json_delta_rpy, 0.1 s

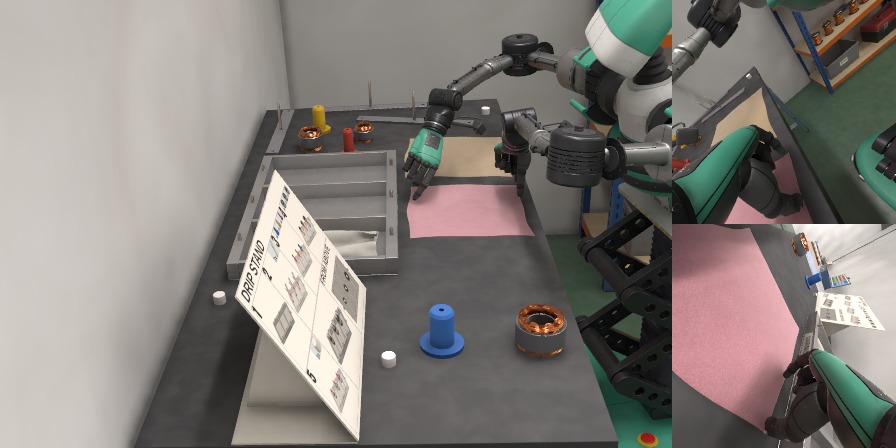R 550 -200 20, 43 -10 -90, 24 97 1, 41, tips 15 9 124, 15 85 125, 7 44 74, -10 40 66, -21 39 60. L 317 -150 22, 0 0 -100, 24 97 0, 41, tips 15 -8 124, 15 -85 126, 6 -43 74, -10 -40 66, -21 -39 60. Base. Camera 925 1500 845, -9 -88 -46, -99 14 -7

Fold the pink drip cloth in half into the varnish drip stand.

{"right": {"grip": 0.43}, "left": {"position": {"x": 1.0, "y": 1.8, "z": -0.1}}}
